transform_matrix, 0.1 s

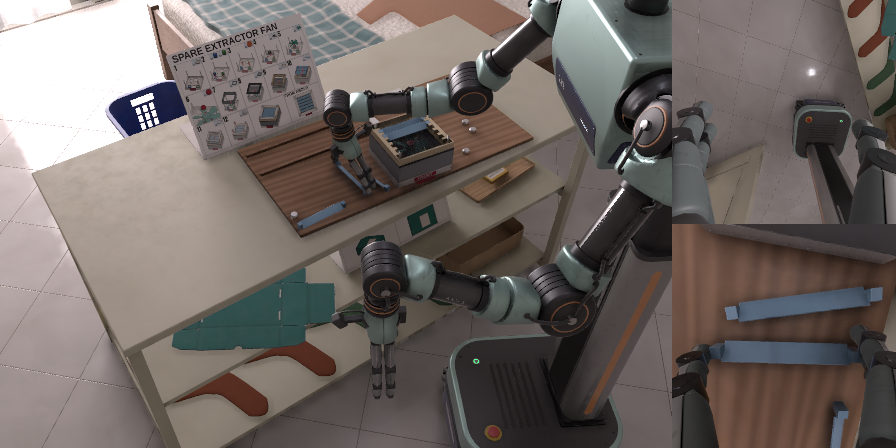R 510 -354 38, -16 -9 -98, -57 82 2, 126, tips 0 -78 144, 12 70 148, -12 80 144. L 512 318 192, 0 0 -100, 0 -100 0, 126, tips 0 75 145, 12 -74 147, -12 -74 147. Base. Camera 608 982 1214, -3 -70 -71, -100 6 -2
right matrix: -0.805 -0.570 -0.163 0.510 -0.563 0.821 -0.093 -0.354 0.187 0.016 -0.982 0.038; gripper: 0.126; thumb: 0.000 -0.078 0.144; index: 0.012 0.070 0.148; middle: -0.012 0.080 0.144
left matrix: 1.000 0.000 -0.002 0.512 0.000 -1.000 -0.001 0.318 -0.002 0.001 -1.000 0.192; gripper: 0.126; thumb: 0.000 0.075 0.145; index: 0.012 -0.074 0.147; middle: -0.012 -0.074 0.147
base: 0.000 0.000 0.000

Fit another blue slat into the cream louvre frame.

right matrix: -0.829 -0.534 -0.168 0.511 -0.527 0.845 -0.086 -0.355 0.188 0.017 -0.982 0.062; gripper: 0.121; thumb: 0.000 -0.070 0.147; middle: -0.012 0.069 0.148
left matrix: 1.000 0.000 -0.001 0.512 0.000 -1.000 -0.001 0.318 -0.001 0.001 -1.000 0.193
